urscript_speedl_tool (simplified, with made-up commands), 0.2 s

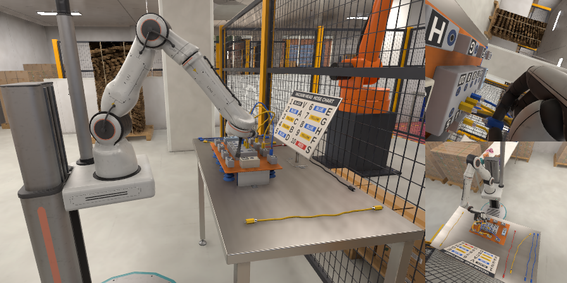R 170 297 1134, 67 36 65, -69 -3 73, 0, tips 24 51 154, 27 78 156, 9 64 89, -14 61 79, -31 59 72. Base. Camera 1368, 0 28 96, 100 1 0

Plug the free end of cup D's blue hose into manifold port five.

speedl(in_tool([0.061, -0.005, 0.061, 0.04, -0.28, 0.02]), a=5)
rq_move(255)
set_thumb([0.011, 0.002, -0.004])
set_index([0.000, 0.000, 0.000])
set_middle([0.000, 0.000, 0.000])
set_ring([0.000, 0.000, 0.000])
set_little([0.000, 0.000, 0.000])
set_base([0.000, 0.000, 0.00])
